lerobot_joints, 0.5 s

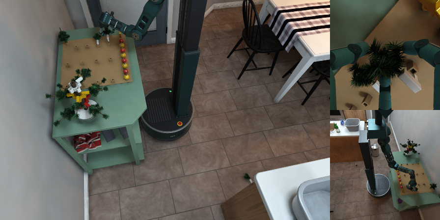R joints 38 19 83 -40 -62 -134, 418 -379 914, 0 -27 -96, -20 94 -27, 52, tips 0 -34 152, 31 18 152, -29 17 152. Torso joints 775. Base. Camera 302 1114 2048, -13 -52 -85, -98 21 2
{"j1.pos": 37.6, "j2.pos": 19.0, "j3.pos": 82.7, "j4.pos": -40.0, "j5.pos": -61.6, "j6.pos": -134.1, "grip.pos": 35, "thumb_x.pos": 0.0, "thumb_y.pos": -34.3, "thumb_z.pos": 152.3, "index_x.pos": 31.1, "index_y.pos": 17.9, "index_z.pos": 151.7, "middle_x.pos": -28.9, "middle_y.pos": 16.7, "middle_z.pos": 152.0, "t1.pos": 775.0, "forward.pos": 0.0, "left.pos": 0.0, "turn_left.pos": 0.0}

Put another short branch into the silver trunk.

{"j1.pos": 32.3, "j2.pos": 23.0, "j3.pos": 84.3, "j4.pos": -34.7, "j5.pos": -75.6, "j6.pos": -114.2, "grip.pos": 25, "thumb_x.pos": 0.0, "thumb_y.pos": -20.0, "thumb_z.pos": 148.1, "index_x.pos": 15.0, "index_y.pos": 6.9, "index_z.pos": 145.8, "middle_x.pos": -13.9, "middle_y.pos": 8.3, "middle_z.pos": 146.6, "t1.pos": 775.0, "forward.pos": -0.1, "left.pos": 0.0, "turn_left.pos": 0.0}
